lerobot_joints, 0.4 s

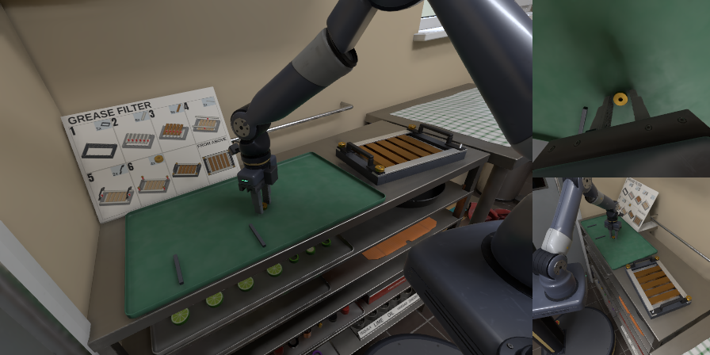R joints -51 52 73 0 55 -1, 390 410 21, 0 0 -100, 78 -62 0, 33. Torso joints 532. Base. Camera -127 449 417, 85 -9 -52, -17 -98 -10
{"j1.pos": -51.0, "j2.pos": 52.2, "j3.pos": 73.2, "j4.pos": 0.1, "j5.pos": 54.8, "j6.pos": -0.5, "grip.pos": 30, "t1.pos": 532.3, "forward.pos": 0.0, "left.pos": 0.0, "turn_left.pos": 0.0}

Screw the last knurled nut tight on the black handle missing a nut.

{"j1.pos": -51.1, "j2.pos": 52.1, "j3.pos": 73.6, "j4.pos": -0.1, "j5.pos": 54.1, "j6.pos": -0.8, "grip.pos": 11, "t1.pos": 532.2, "forward.pos": 0.0, "left.pos": -0.1, "turn_left.pos": 0.0}
